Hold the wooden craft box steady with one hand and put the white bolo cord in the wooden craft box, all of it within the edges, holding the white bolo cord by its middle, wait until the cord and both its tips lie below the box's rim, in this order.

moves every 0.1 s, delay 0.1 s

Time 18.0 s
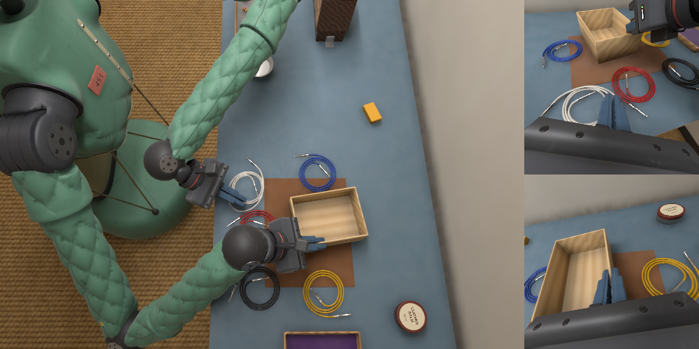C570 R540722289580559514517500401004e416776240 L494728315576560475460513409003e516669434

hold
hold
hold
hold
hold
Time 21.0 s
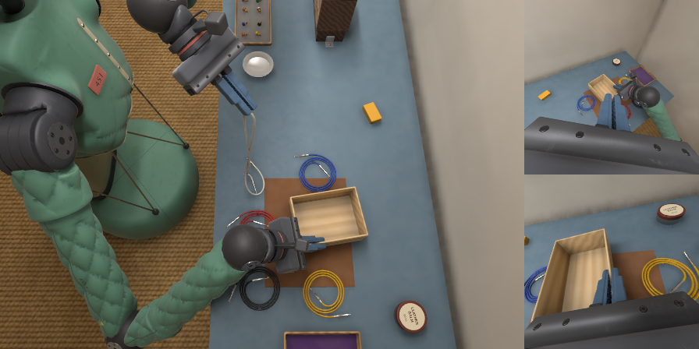C570 R540722289580559514517500401004e416776240 L500645332562559448433507426003e508635476

L499474501499507500500
L498475501498506500500
L498474501498506500500e500501505
L498474501499507500500e499499504
L498473501498507500500
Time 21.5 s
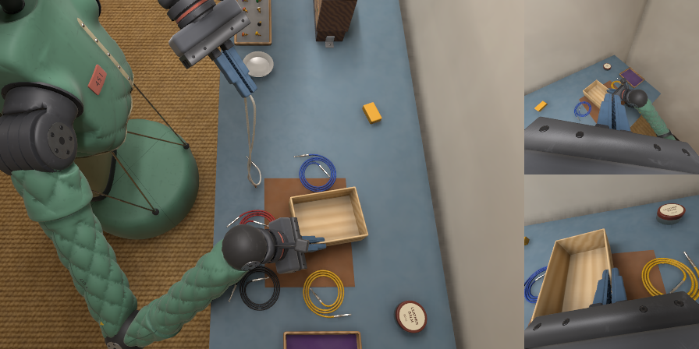C570 R540722289580559514517500401004e416776240 L500631332555558440424505435003e507634479

L499474501498506501500
L499474501499506501500
L499474501499507500500
L498474501498507500500
L498473501498506500500
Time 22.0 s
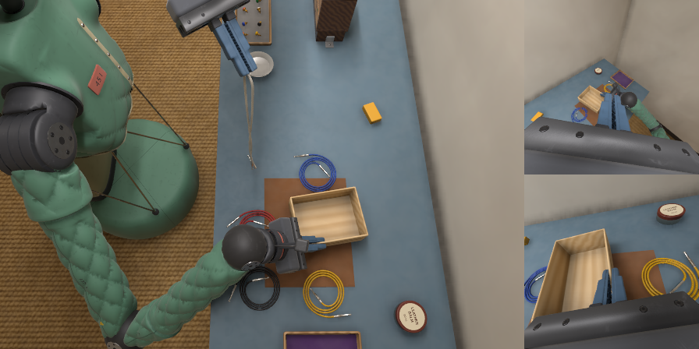C570 R540722289580559514517500401004e416776240 L500617332546557432416503445003e506633481

L499471501498506500500
L499468501498507500500
L502464499499506500500
L506462496499505500500
L512463490499504500500
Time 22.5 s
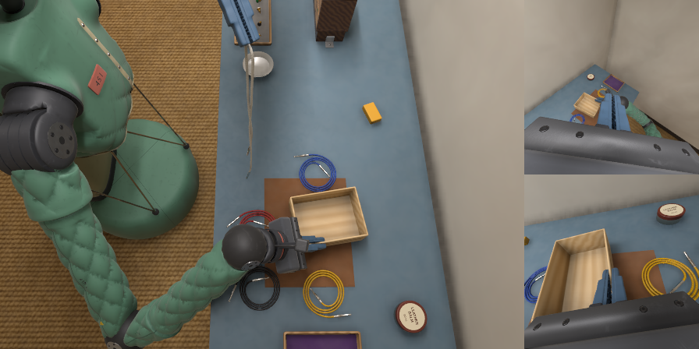C570 R540722289580559514517500401004e415776240 L501600331537555426410501456003e506631479

L520467486499503500500
L525476482
L528485481
L529492481
L530496481
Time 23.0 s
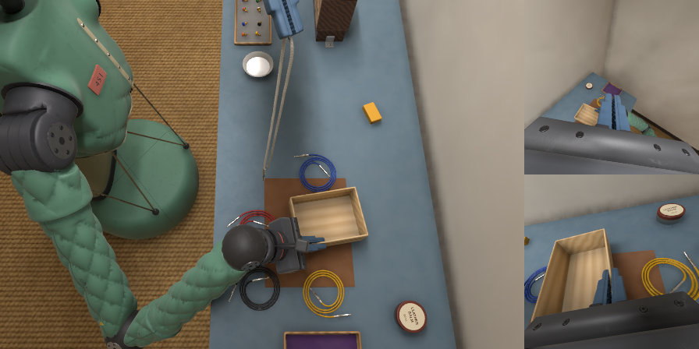C570 R540722289580559514517500401004e416776240 L514588322534555424409500459003e506627468

L530498479
L529498480
L528498480
L528498481
L526499482
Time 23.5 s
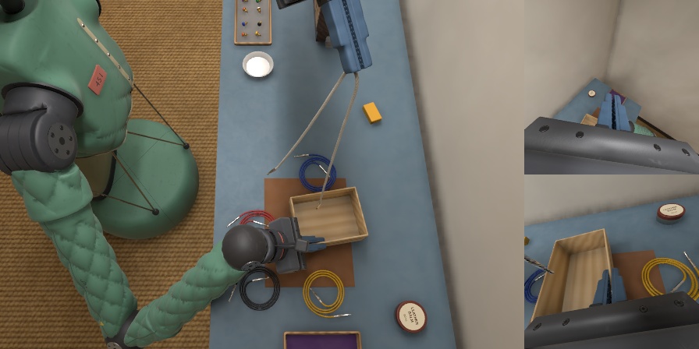C570 R540722289580559514517500401004e416776240 L531587310534555424409500459003e506628456

L522499485
L515498491
L508498495
hold
hold
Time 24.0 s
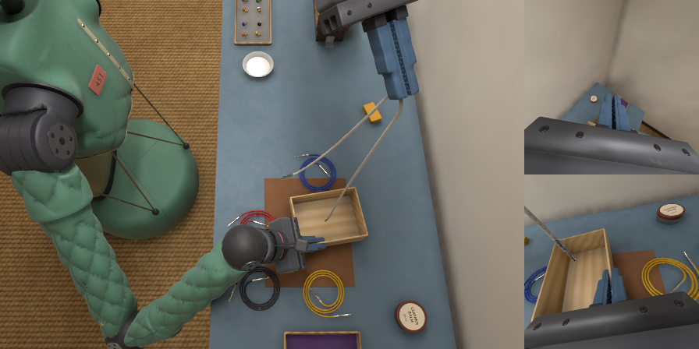C570 R540722289580559514517500401004e416776240 L541587303535555424409500459003e506628448

hold
hold
hold
hold
L498498502
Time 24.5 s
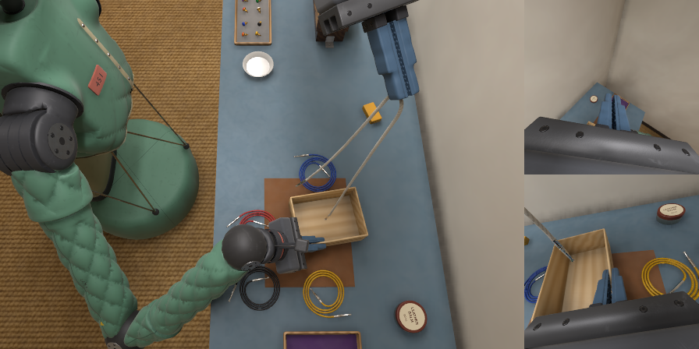C570 R540722289580559514517500401004e416776240 L541587303535555424409500459003e506628448

hold
hold
hold
hold
hold
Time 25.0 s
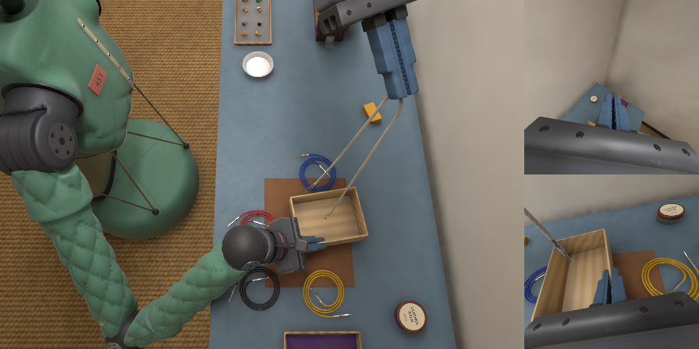C570 R540722289580559514517500401004e416776240 L541587303535555424409500459003e506628448

hold
hold
hold
hold
hold
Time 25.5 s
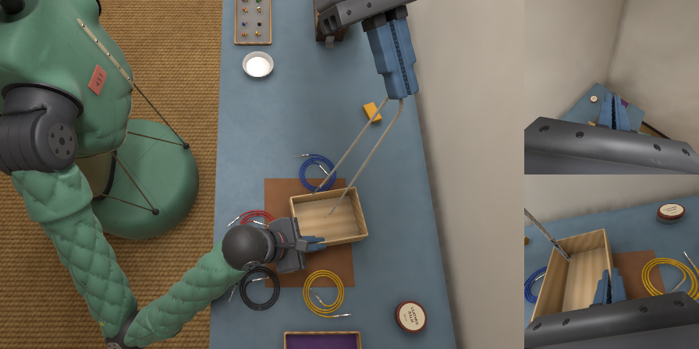C570 R540722289580559514517500401004e416776240 L541587303535555424409500459003e506628448

hold
hold
hold
hold
hold
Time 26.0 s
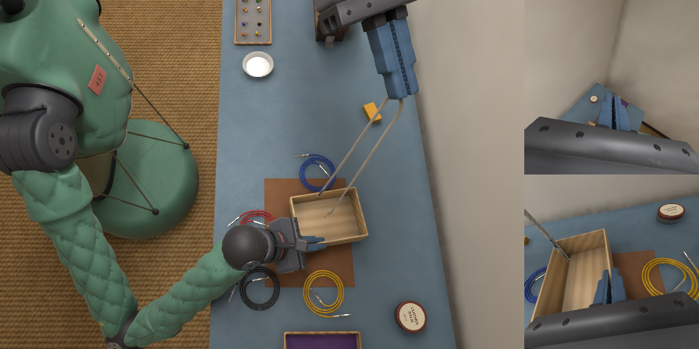C570 R540722289580559514517500401004e416776240 L541587303535555424409500459003e506628448

hold
hold
hold
hold
hold
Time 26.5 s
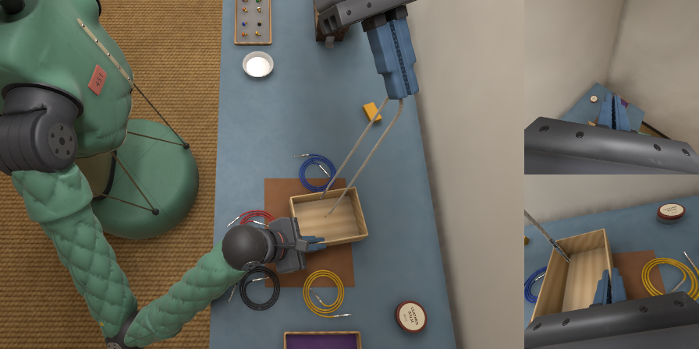C570 R540722289580559514517500401004e416776240 L541587303535555424409500459003e506628448

hold
hold
hold
hold
hold
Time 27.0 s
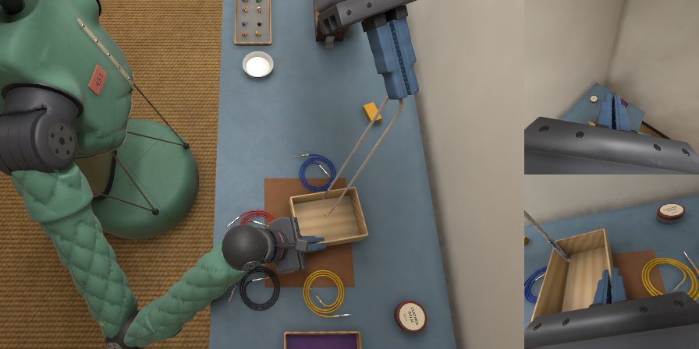C570 R540722289580559514517500401004e416776240 L541587303535555424409500459003e506628448

hold
hold
hold
hold
hold
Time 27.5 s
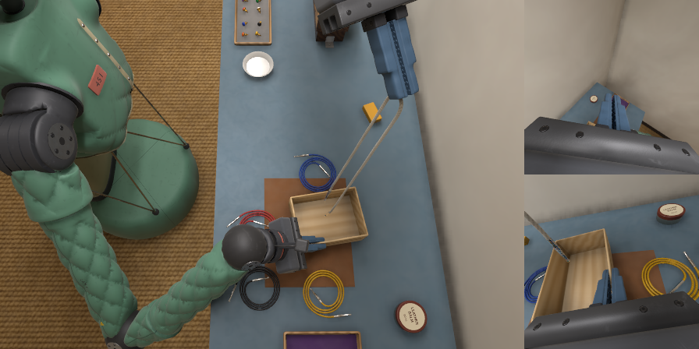C570 R540722289580559514517500401004e416776240 L541587303535555424409500459003e506628448

hold
hold
hold
hold
hold
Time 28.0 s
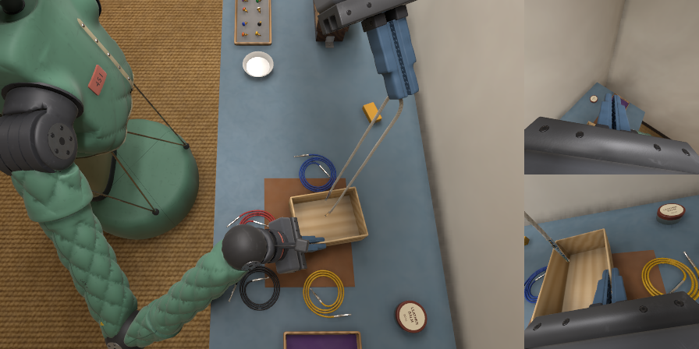C570 R540722289580559514517500401004e416776240 L541587303535555424409500459003e506628448

L498506501
L498516501
L499526502
L500532502
L502535502
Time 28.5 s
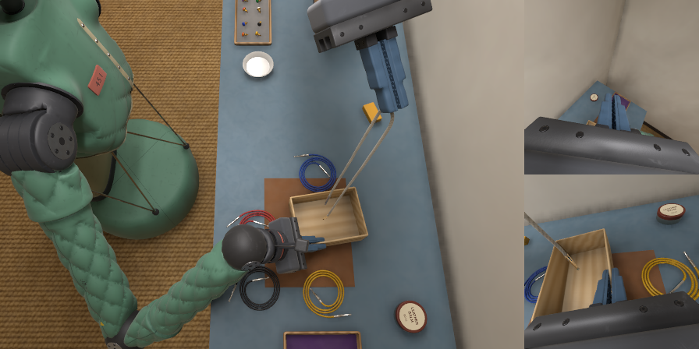C570 R540722289580559514517500401004e416776240 L541596303535554424409500459003e508632450

L505535502
L508533503
L511532503
L512531503
L510530503
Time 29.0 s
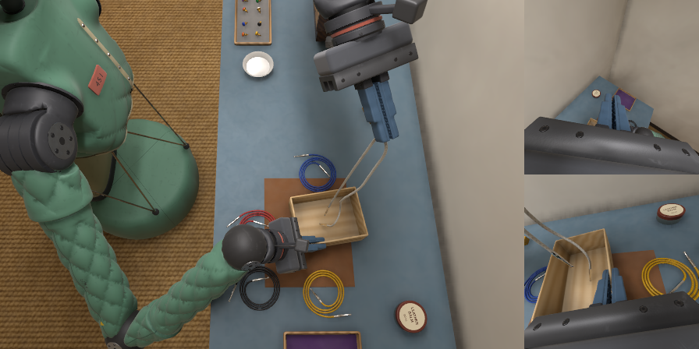C570 R540722289580559514517500401004e416776240 L546616304535554424409500459003e513645456

L505533503
L501537502
L498540501
L496543501
L495543501
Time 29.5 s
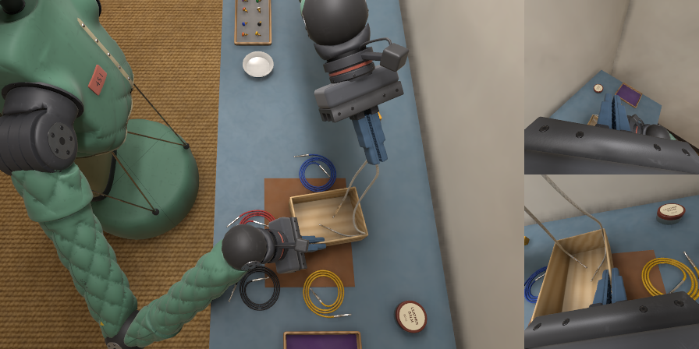C570 R540722289580559514517500401004e416776240 L548638304535554424409500459003e516657460

L495544500
L494544500
L494545500
L495545501
L496543501
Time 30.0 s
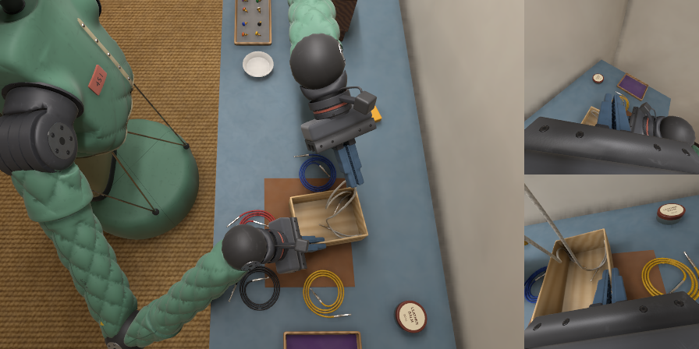C570 R540722289580559514517500401004e416776240 L546663304535554424409500459003e518672464

L496544500502500501500
L496541500503500502500
L497539500505500502500
L498539500507500503500
L498540500508500504500e501508491
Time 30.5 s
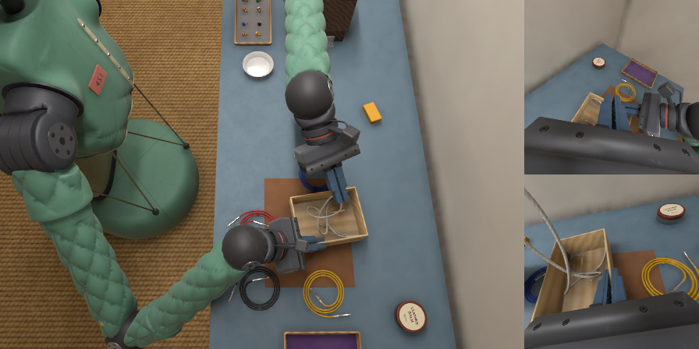C570 R540722289580559514517500401004e415776240 L545687304533560427409500459003e519685466

Re502503503 L499539501509500504500
L500538501509500504500e500509489
Re498499503 L500535500509500504500
L499532501506500502500
L499526501503500501500
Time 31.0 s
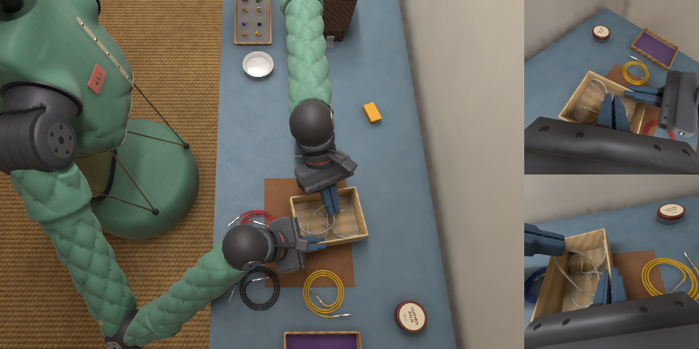C570 R540722289580559514517500401004e415776241 L545709303528573438409500459003e519689462

L499524501
L498524501
L499520501
L499515501
L499507501
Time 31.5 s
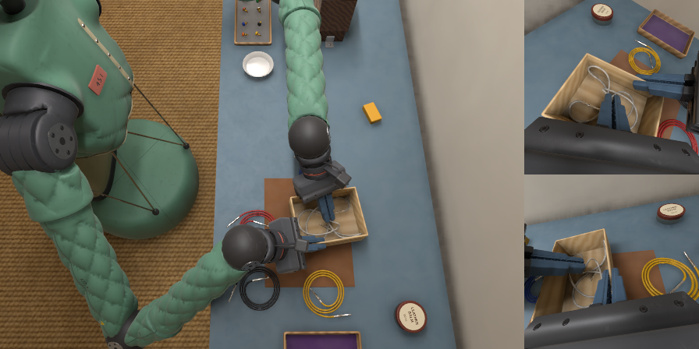C570 R540722289580559514517500401004e416776240 L545723303528574439409500459003e518696461

hold
hold
hold
hold
hold
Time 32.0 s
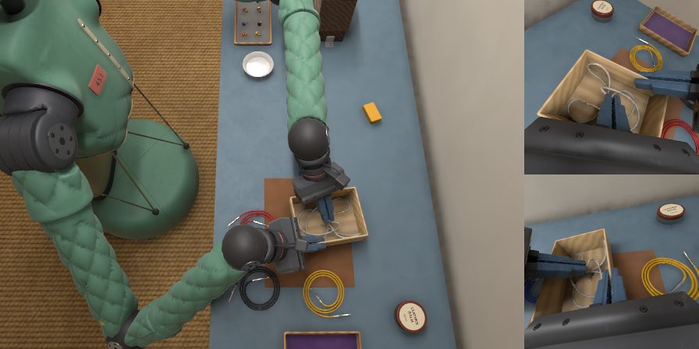C570 R540722289580559514517500401004e416776240 L544724303528574439409500459003e518698462

hold
L500498500
hold
L499498501
Le500500498
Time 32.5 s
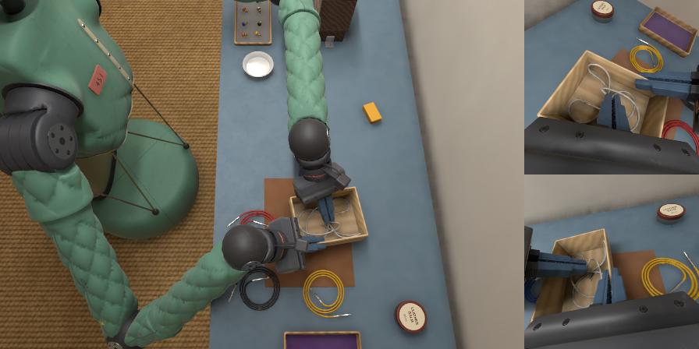C570 R540722289580559514517500401004e416776240 L545724303528574439409500459003e518698461

hold
hold
hold
hold
hold
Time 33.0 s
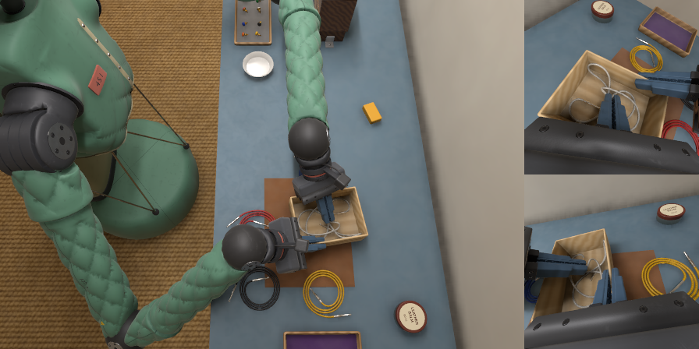C570 R540722289580559514517500401004e416776240 L545724303528574439409500459003e518697462

hold
hold
hold
hold
L499498501500500500527
